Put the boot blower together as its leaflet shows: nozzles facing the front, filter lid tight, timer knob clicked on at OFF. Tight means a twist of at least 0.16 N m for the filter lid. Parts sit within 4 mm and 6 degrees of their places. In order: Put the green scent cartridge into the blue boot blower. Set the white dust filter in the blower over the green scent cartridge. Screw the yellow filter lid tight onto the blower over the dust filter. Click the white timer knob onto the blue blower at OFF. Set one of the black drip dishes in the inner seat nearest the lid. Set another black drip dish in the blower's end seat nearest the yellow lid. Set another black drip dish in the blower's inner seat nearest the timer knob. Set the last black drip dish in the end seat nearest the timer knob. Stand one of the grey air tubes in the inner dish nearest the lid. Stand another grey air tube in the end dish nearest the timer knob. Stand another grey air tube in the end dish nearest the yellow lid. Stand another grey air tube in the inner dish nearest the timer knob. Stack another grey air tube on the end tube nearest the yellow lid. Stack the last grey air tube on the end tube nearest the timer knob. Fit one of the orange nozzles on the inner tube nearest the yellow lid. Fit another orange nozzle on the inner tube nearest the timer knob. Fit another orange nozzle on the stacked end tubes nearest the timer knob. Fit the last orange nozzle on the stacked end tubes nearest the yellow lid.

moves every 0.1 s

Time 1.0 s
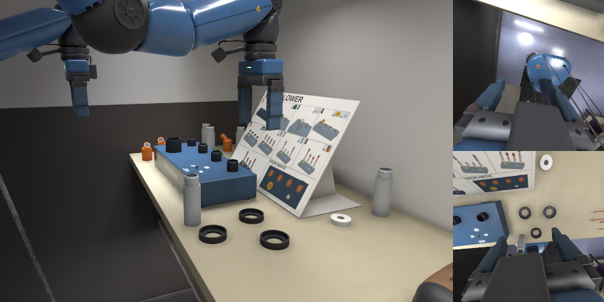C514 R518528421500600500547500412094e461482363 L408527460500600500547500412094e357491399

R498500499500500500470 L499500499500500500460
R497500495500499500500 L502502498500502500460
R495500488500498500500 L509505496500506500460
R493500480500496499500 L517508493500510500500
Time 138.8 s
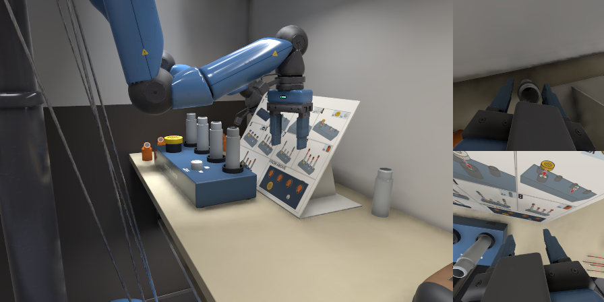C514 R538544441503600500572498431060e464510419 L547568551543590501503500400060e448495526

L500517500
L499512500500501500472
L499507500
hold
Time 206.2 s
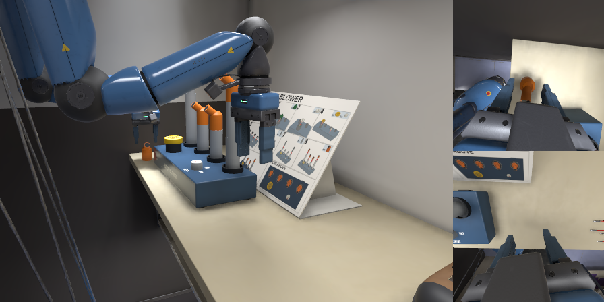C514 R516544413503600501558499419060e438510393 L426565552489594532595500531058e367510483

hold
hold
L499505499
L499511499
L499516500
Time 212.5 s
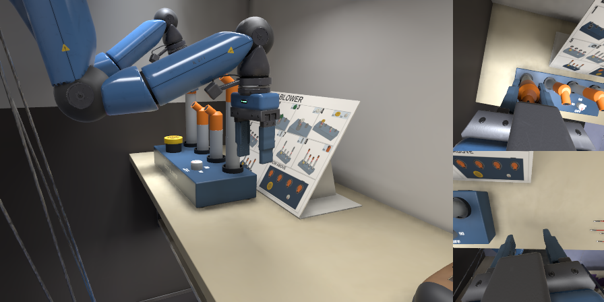C514 R516544413503600501558499419060e438510393 L472516537532593517543502410038e391503493

hold
hold
hold
hold
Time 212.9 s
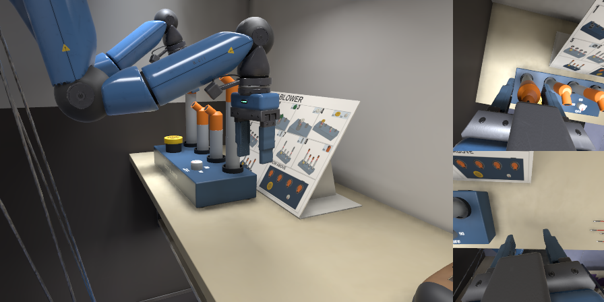C514 R516544413503600501558499419060e438510393 L472517537532593517543502410058e391503493

hold
hold
L492499496
L484499492
L476500488501500499500
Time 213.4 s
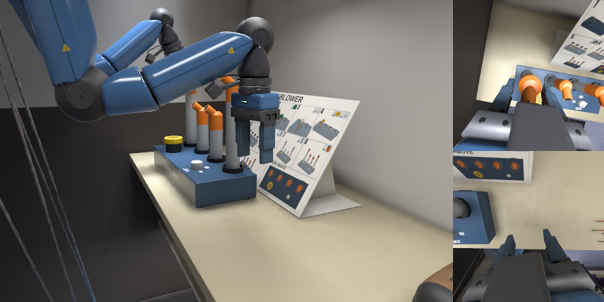C514 R516544413503600501558499419060e438510393 L468516535532593517543502410058e389504492

L469500485
L464499483501500499500
L461499482
L461500481500500499500
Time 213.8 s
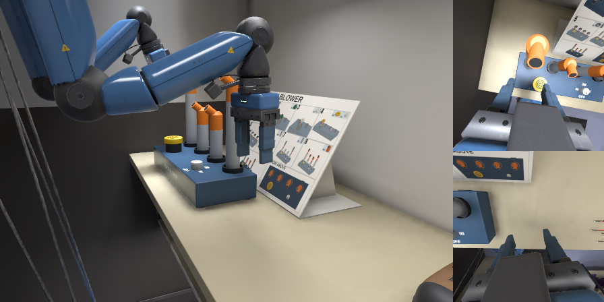C514 R516544413503600501558499419060e438510393 L452516527534592519543502410058e376509486

L463500482500500498500
L468500485
L473500488501500500500
L480500491501500500500
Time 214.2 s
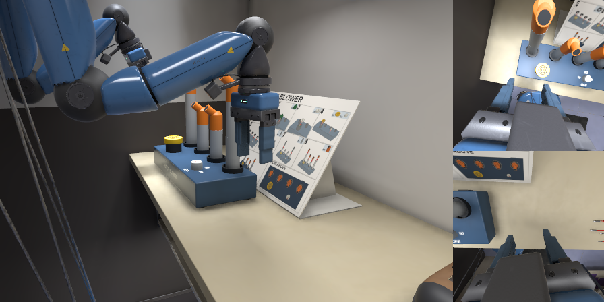C514 R516544413503600501558499419060e438510393 L439516522536591519543503410058e362511478

L487501493
L494501496
hold
hold
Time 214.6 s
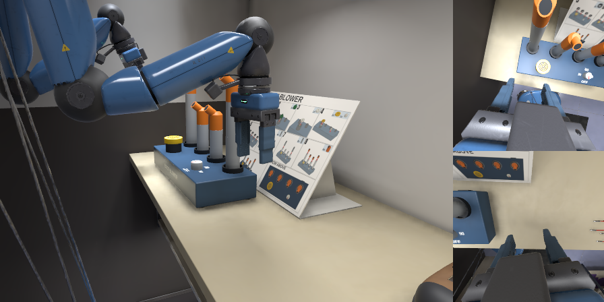C514 R516544413503600501558499419060e438510393 L437516520536591519543503410058e359511476

L499500500
hold
hold
hold
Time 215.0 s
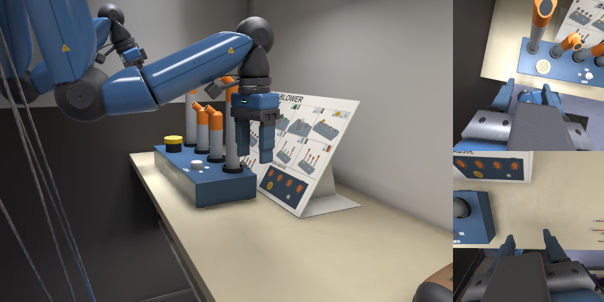C514 R516544413503600501558499419060e438510393 L437516521536591519543503410058e359511477

hold
hold
hold
hold
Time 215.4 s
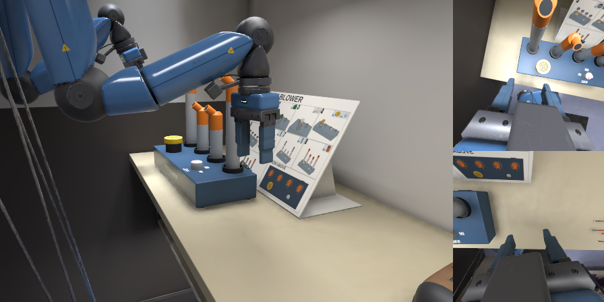C514 R516544413503600501558499419060e438510393 L437516521536591519543503410058e359511477

done
